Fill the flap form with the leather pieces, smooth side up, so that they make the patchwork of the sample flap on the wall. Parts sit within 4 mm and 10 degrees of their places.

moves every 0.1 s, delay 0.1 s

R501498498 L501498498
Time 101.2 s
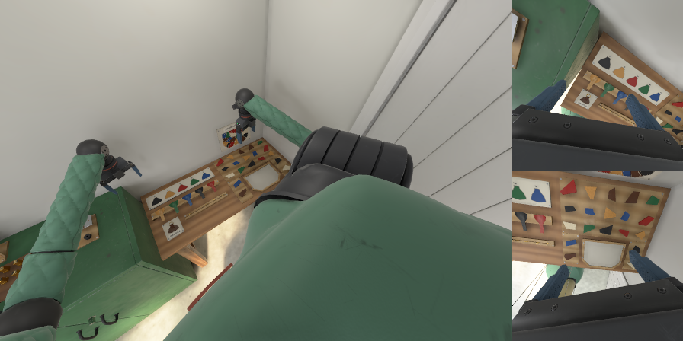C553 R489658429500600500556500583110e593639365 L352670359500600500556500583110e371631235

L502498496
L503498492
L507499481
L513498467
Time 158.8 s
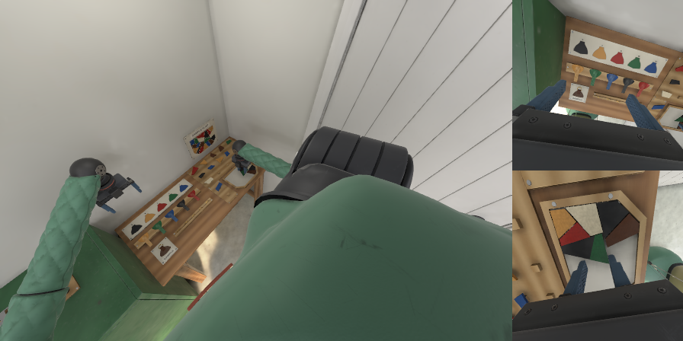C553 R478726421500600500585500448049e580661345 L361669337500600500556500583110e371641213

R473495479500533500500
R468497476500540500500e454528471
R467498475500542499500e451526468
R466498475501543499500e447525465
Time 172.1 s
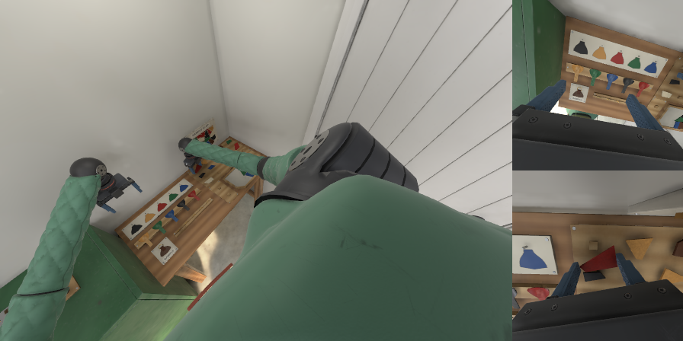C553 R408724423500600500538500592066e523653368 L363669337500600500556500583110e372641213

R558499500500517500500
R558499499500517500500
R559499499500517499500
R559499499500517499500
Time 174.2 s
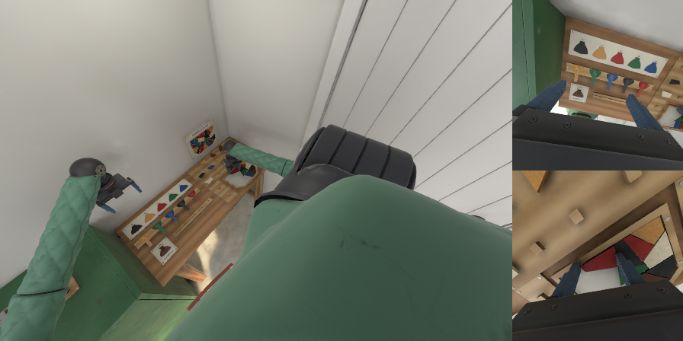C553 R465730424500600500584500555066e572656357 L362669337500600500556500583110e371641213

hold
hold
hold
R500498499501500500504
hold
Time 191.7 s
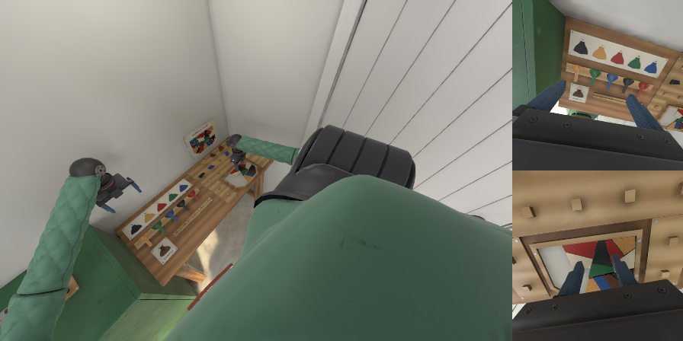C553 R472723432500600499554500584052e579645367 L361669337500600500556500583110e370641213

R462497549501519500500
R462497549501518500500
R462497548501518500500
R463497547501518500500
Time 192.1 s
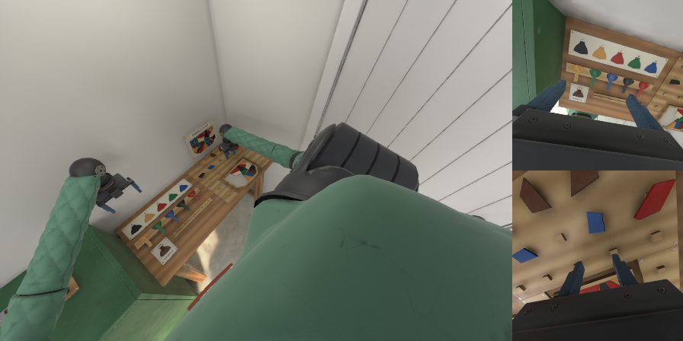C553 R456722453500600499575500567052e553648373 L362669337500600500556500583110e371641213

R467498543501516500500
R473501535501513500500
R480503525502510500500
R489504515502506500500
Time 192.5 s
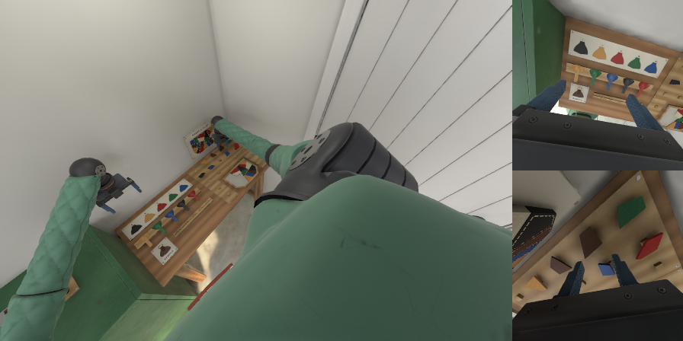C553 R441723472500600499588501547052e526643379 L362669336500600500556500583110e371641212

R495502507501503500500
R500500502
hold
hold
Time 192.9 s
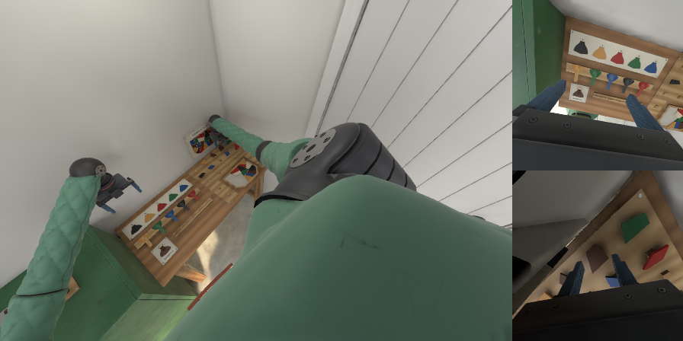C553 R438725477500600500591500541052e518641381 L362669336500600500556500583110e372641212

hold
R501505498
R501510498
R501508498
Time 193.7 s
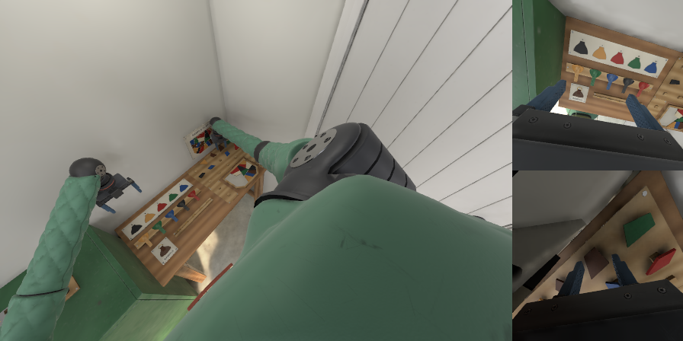C553 R438729477500600500591500542052e516641380 L362669336500600500556500583110e371641212

hold
R501497498500501500494
hold
R501497498501501500486
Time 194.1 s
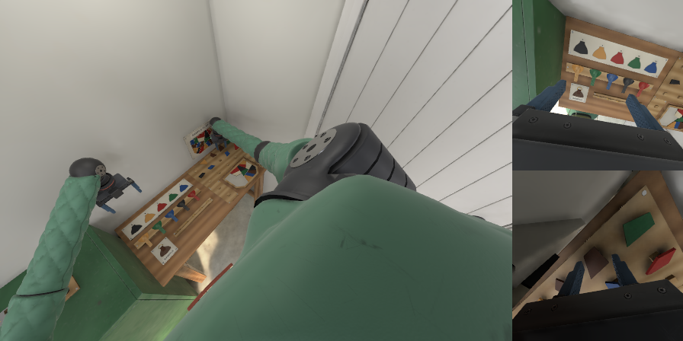C553 R438729477500600500591500541052e516641380 L362669336500600500556500583110e371641213

hold
R501497498
R501492498
R501485498
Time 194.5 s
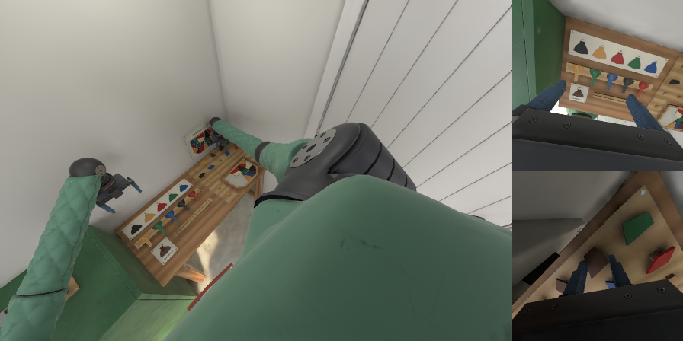C553 R438729477500600501591500540040e516641380 L362669336500600500556500583110e371641213

R503482495
R506482490500501500500
R513488479500503501500
R521494466499505501500
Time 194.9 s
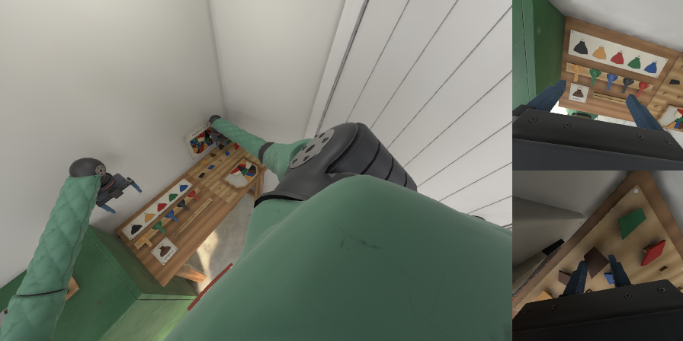C553 R439723475500600501592499540040e522642380 L362669336500600500556500583110e371641212

R529498454499507500500
R532498448500508500500
R534499444500508500500
R535499442500508500500
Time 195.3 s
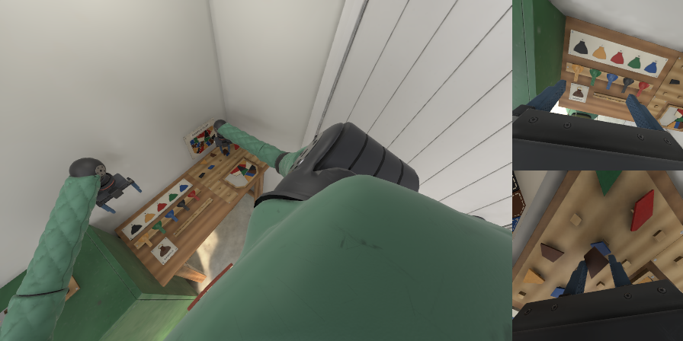C553 R450721457500600501595500531040e544652371 L362669336500600500556500583110e371641212

R536500441499508500500
R536500441499508500500
R534499443499508500500
R533501445499508500500
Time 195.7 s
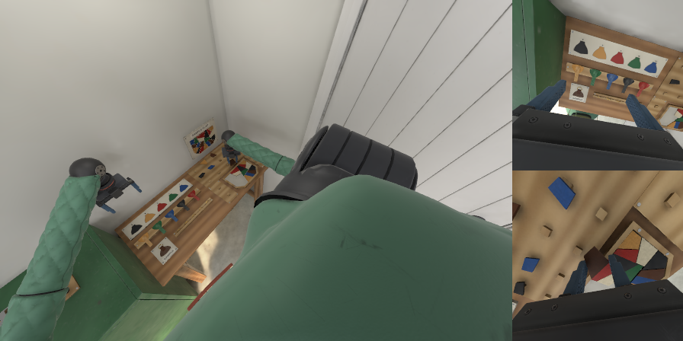C553 R465721434500600501598500520040e566658357 L362669337500600500556500583110e371641213

R527508454500507500500
R520515466500505499500
R513516479499503499500
R507513488
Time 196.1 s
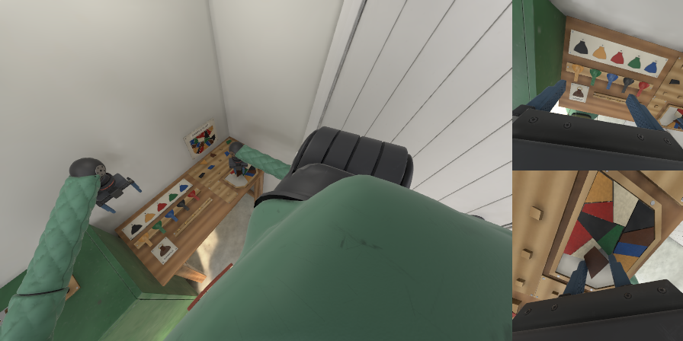C552 R476725415500600501599500510040e580661343 L361669337500600500556500583110e370641214

R502506495
R501501498
hold
hold
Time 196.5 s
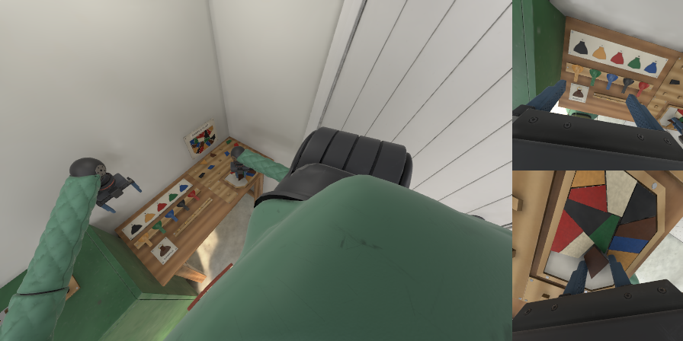C553 R478729412500600500600500509040e582662341 L361669337500600500556500583110e371641214

hold
hold
hold
R499498498
hold
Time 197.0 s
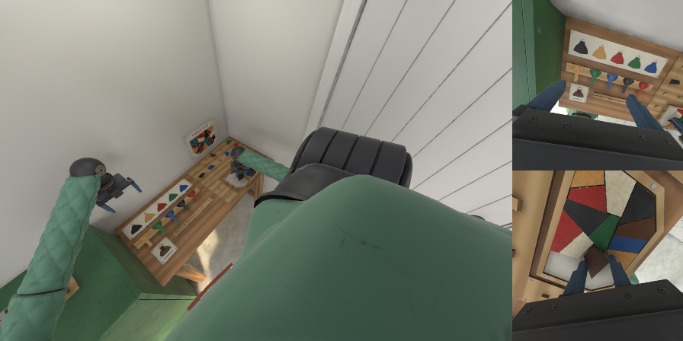C552 R478729412500600500600500509040e582662341 L361669337500600500556500583110e371641214

hold
hold
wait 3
R501501499
R501503500501501500500
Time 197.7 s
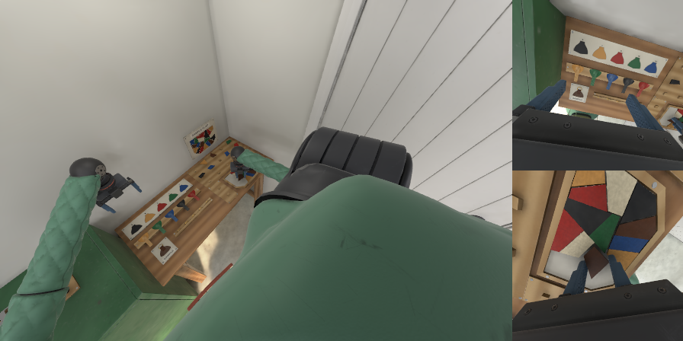C552 R478729412500600500600500509040e582662341 L361669337500600500556500583110e371641214

R501502500
R501500500
hold
R501498499
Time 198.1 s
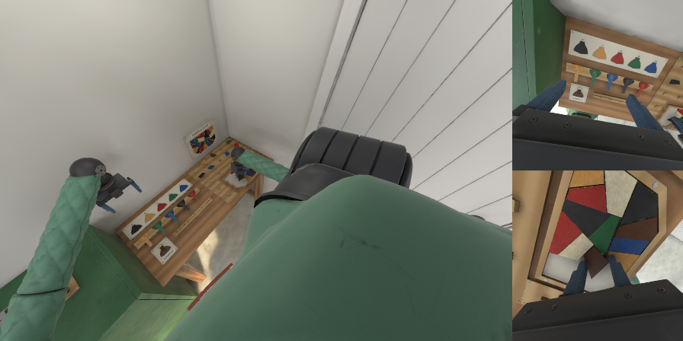C552 R478730412500600501600500508040e582663340 L361669337500600500556500583110e371641214

hold
hold
R500498499500500500504
hold
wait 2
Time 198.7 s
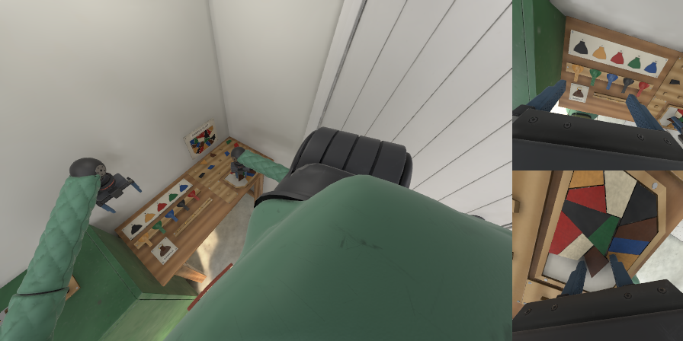C552 R478730412500600500600500508044e582662340 L361669337500600500556500583110e371641214

hold
R501493499
R501488499
R500490499
hold
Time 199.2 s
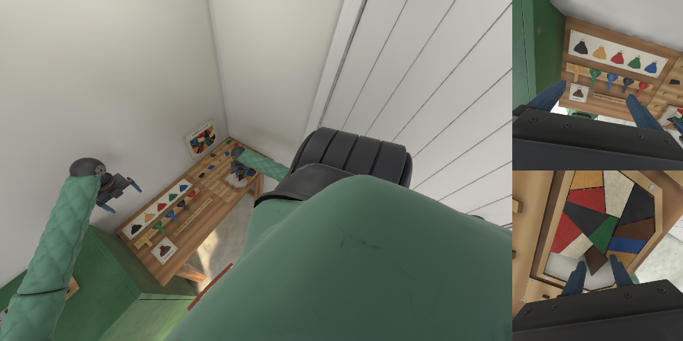C552 R478728412500600500600500508044e582662341 L361669337500600500556500583110e371641214

hold
R501494499
R500489499
R499487502
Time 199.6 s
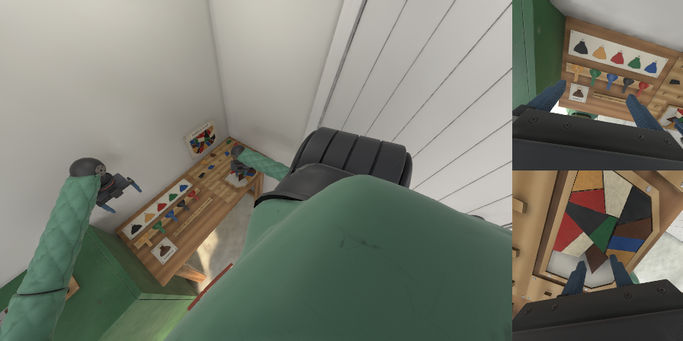C552 R478726413500600500600500508044e583662341 L361669337500600500556500583110e371641214

R497488507500499500511
R493491521500496501500
R488496534500494501500
R483497548500493500500
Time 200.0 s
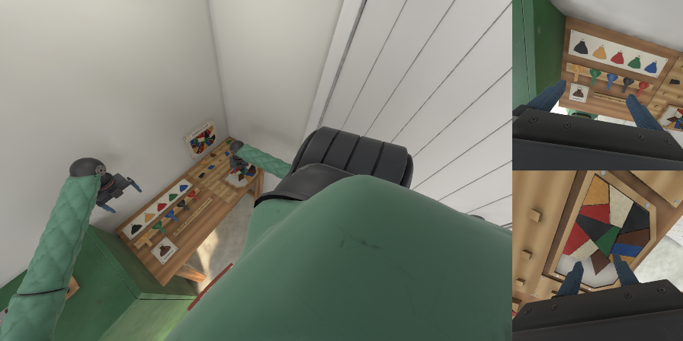C552 R476722419500600500599500512055e581661345 L361669337500600500556500583110e370641214

R481498555500492500500
R480498558500491500500
R480497560501491500500
R480496557501492500500
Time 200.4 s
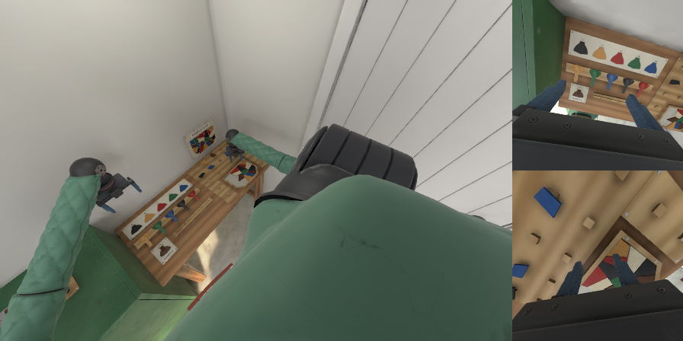C553 R467723443500600500597500524055e566656359 L362669337500600500556500583110e371641213

R480496558501491500500
R481497556500491500500
R481497556501492501500
R481496554501492501500
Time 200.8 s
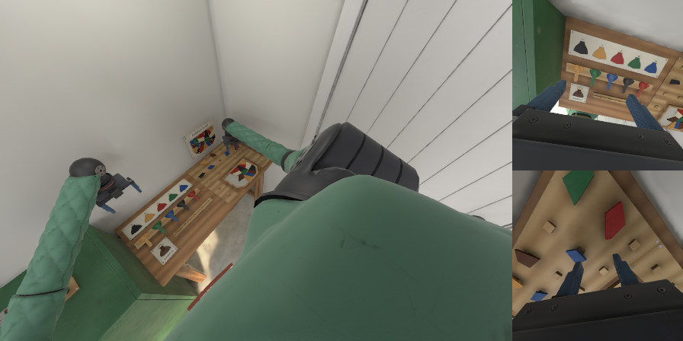C553 R459723469500600499593500536055e547649374 L362669336500600500556500583110e371641213

R483497550501493500500e424474523
R485499542501494500500e422471519
R486504530501494500500e429464520
R492503520
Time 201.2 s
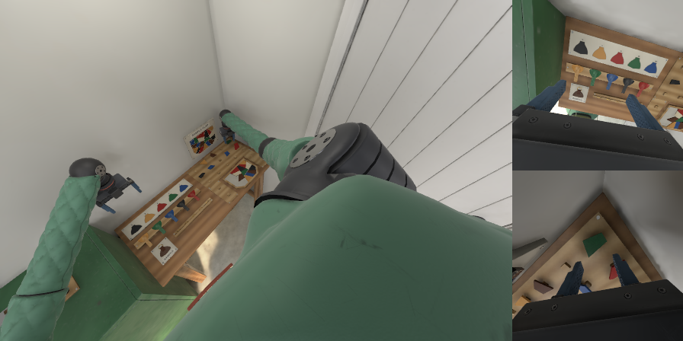C553 R452723489499600499589501546055e521638383 L362669336500600500556500583110e371641212

R497502508501498499500
R500501501
hold
hold
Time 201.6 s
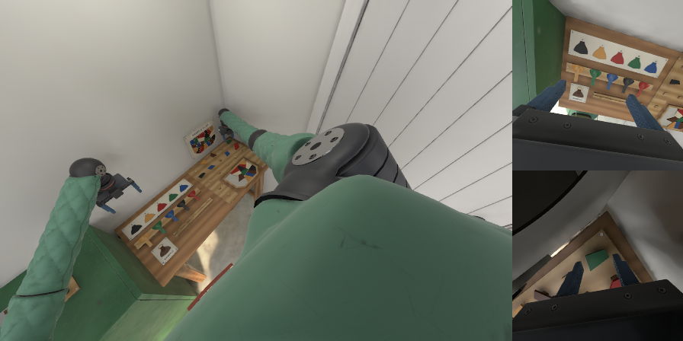C553 R450725494500600499588500548055e510631387 L362669336500600500556500583110e372641212

hold
R502503496
R502508496
R501507496
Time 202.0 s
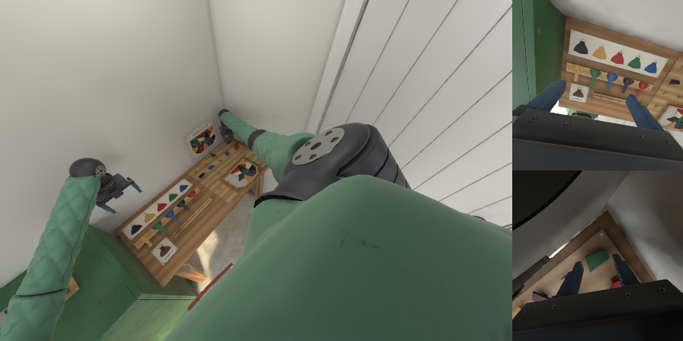C553 R450727494500600500588500548055e509630388 L362669336500600500556500583110e371641212

R501501496
hold
hold
hold
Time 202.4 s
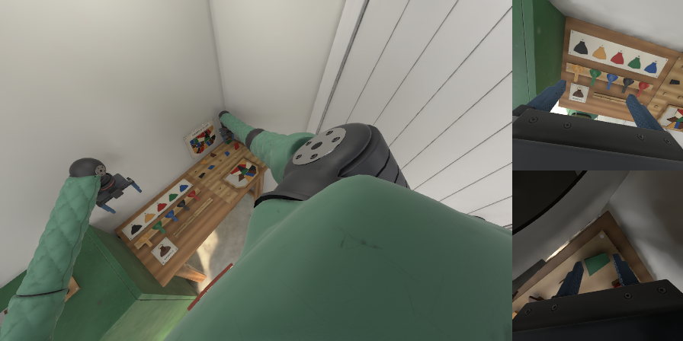C553 R450729494500600500588500548055e507629388 L362669336500600500556500583110e372641212

R502496496500500501494
R502496495500500501487
hold
hold
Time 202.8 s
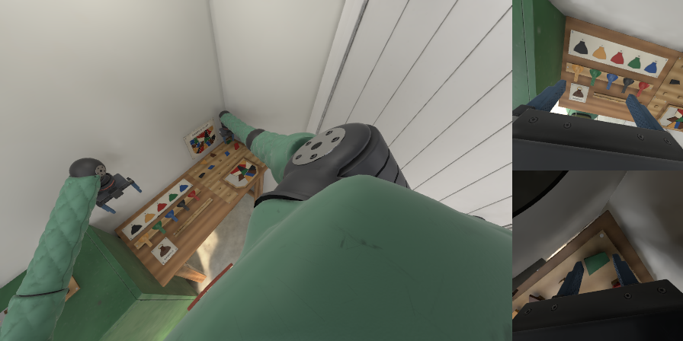C553 R450729494500600499588501548044e507630388 L362669336500600500556500583110e371641212

R502496497
R502495497
R502490496
R501484496501500500500
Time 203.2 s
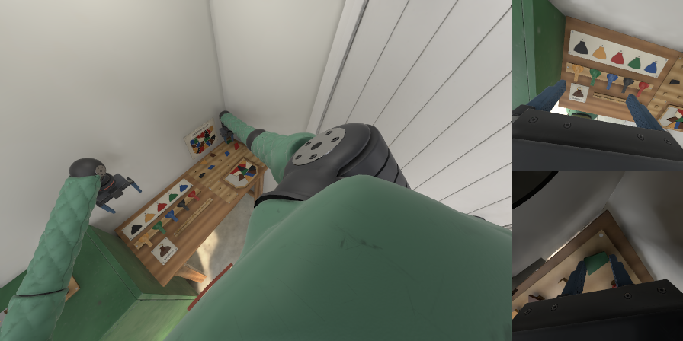C553 R451729494500600499588501548043e507630387 L362669336500600500556500583110e371641212

R502481494501498500500
R503482490500495500500
R504488478500487500500
R505494464500479500500
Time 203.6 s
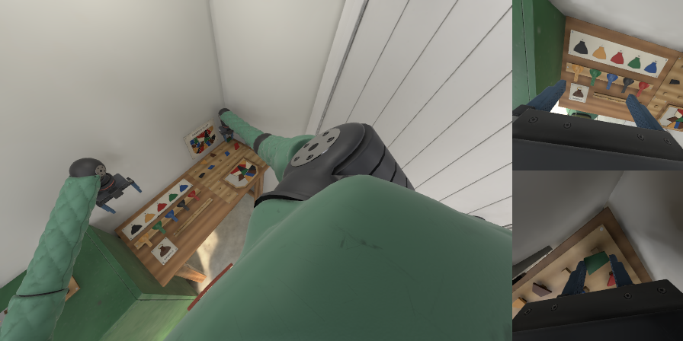C553 R451722491500600500585500553043e515634386 L362669336500600500556500583110e371641212

R508498451500472500500
R509498444500467500500
R509499439499464500500
R509499439499464500500
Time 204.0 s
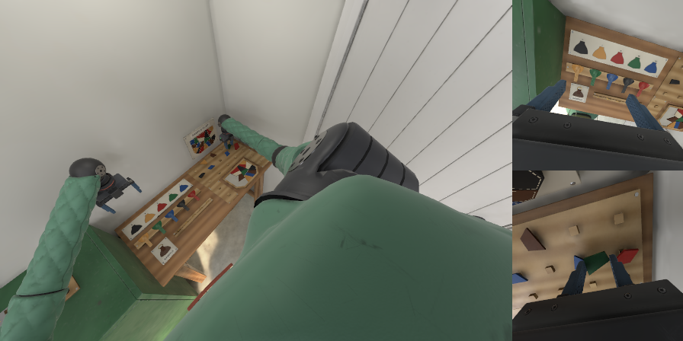C553 R454722470500600501554499584043e536645378 L362669336500600500556500583110e371641212

R508499440499464501500
R508499440499464500500
R508499439499464500500
R509499439499464500500
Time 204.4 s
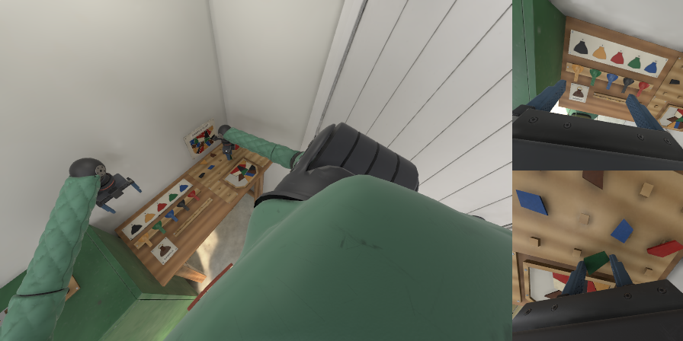C553 R457721445500600501504499600043e557648372 L362669336500600500556500583110e371641213

R509499443499466500500
R508501445499467500500
R507508456499473500500
R505515465499480500500
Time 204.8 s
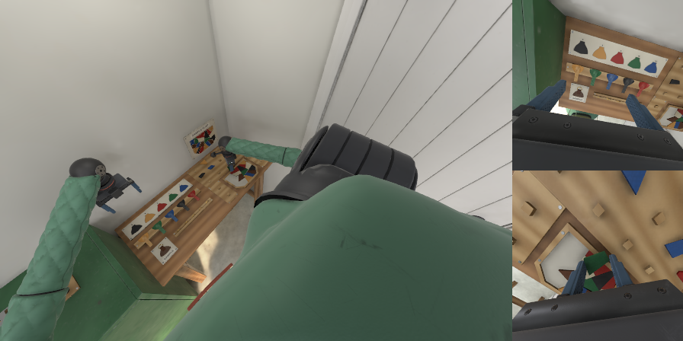C553 R460722422500600500456500590043e573645370 L362669337500600500556500583110e371641213

R503515479499488500500
R501511489500494500500
R500505496
hold
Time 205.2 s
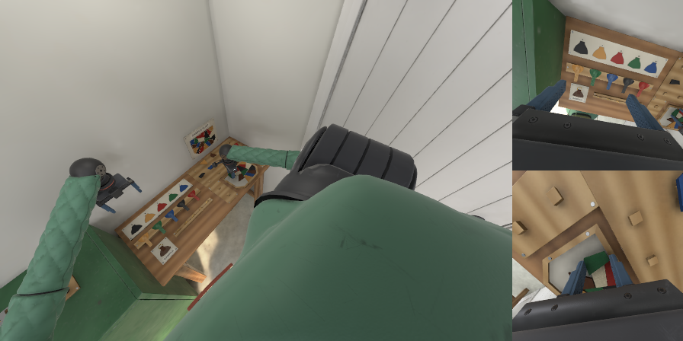C553 R461729414500600500442500582043e577645369 L361669337500600500556500583110e371641213

hold
hold
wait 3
R501499499500499500500
R502500499
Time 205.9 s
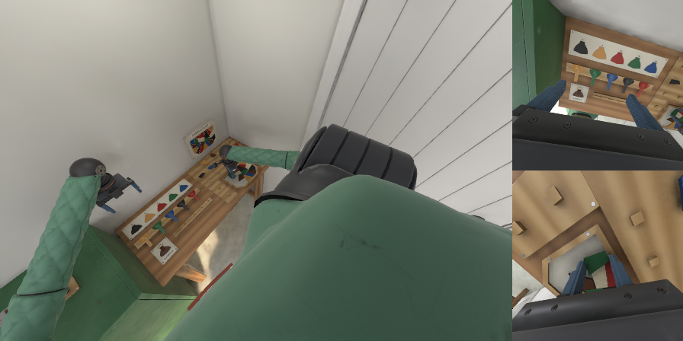C553 R461729414500600500442500582043e577645369 L362669337500600500556500583110e371641213

R501501500500499500500
R501501499
R500500500
hold
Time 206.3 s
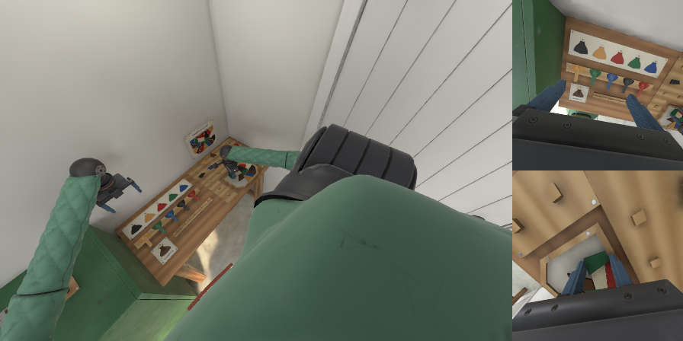C553 R462730415500600500441500581043e576645369 L362669337500600500556500583110e371641213

R500498500
hold
R500498499
hold
R500498499500500500504
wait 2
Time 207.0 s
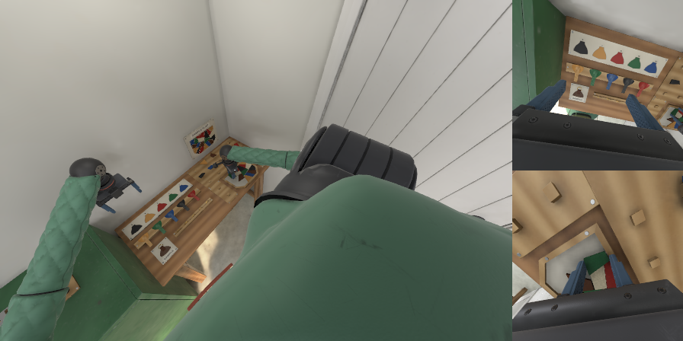C553 R462730415500600499441501581047e576645369 L362669337500600500556500583110e371641213

hold
hold
R500492499
R500488499
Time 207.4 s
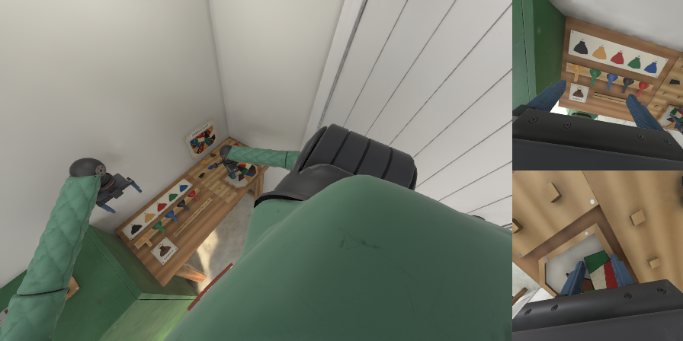C553 R462730415500600499441501581047e576645369 L362669337500600500556500583110e371641213

R501490499
hold
hold
hold
R496496500500502500500
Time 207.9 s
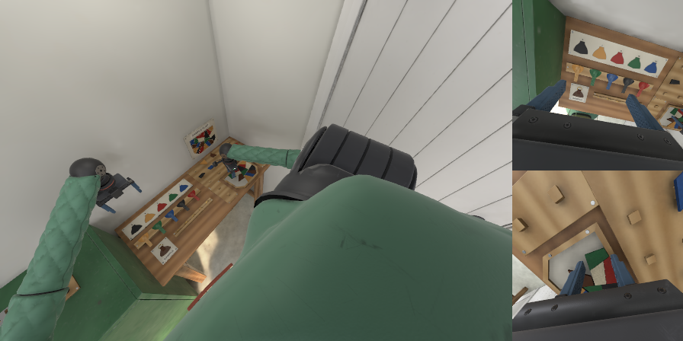C553 R462727415500600499441501581047e577644370 L362669337500600500556500583110e371641213

R490494503500506500500
R477493509500515500500
R463493516501523500500
R449494522501531500500
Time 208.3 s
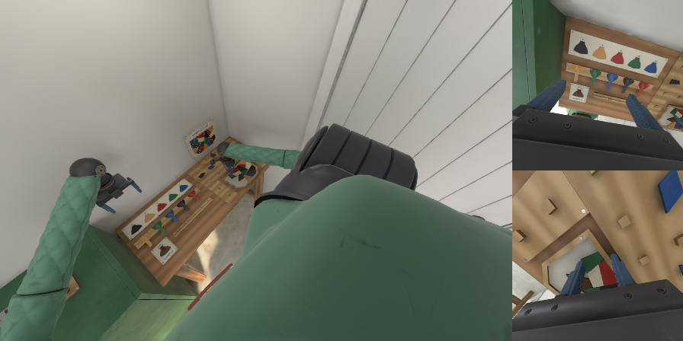C553 R457726417500600499450501587047e571646369 L361669337500600500556500583110e370641213

R443496524501535500500
R447498522501533500500
R457499518501527500500
R474499511501517500500
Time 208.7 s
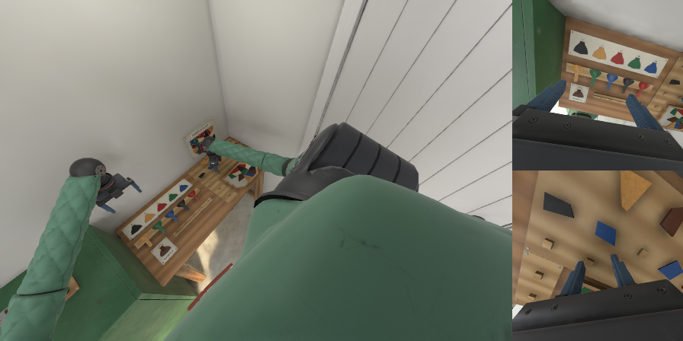C553 R434725427500600499496501600047e546655367 L362670337500600500556500583110e371641213

R488498505501508500500
R497498501500503501500
R499498499500501501500
R500498499
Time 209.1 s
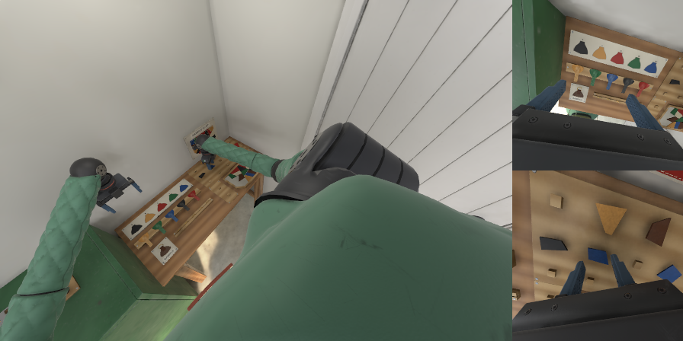C553 R427725431500600500513500599047e536656366 L362669337500600500556500583110e372641213

hold
R500499499
R500504499
R500509499
